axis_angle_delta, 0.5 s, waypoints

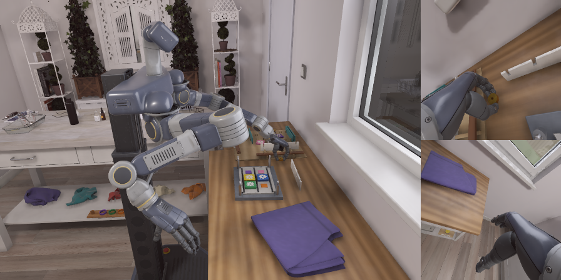R 140 -526 200, 0 0 -100, 96 -27 0, 96, tips 15 -12 123, 21 106 124, 4 106 125, -13 107 122, -28 104 102. L 604 248 32, 0 0 -100, -98 -19 0, 20, tips 15 -29 124, 23 -64 126, 6 -63 125, -10 -43 56, -22 -42 51. Base. Camera 266 -1129 755, -2 92 -40, 100 0 -5

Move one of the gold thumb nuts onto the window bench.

right position: 0.0 0.0 0.0
left position: 0.0 0.1 -1.2; rotation: -0.50 -0.74 0.45 0.1; gripper: 0.5; thumb: 0.0 -0.9 -0.2; index: -0.1 0.5 -0.1; middle: 0.0 0.5 -0.2; ring: 0.0 0.0 0.0; little: 0.0 0.0 -0.1
base: 0.0 0.0 0.0
